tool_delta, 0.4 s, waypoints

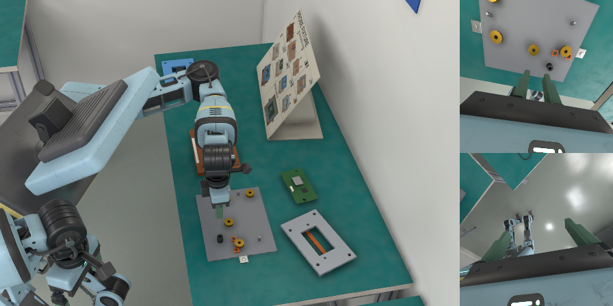R -287 990 620, 0 100 0, -29 0 -96, 110. L -29 1239 1040, 0 100 1, 18 1 -98, 27. Base. Camera 1337, 0 70 72, 100 0 0

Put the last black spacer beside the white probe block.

R500500500500500500500 L500538541499500500500 B500500500
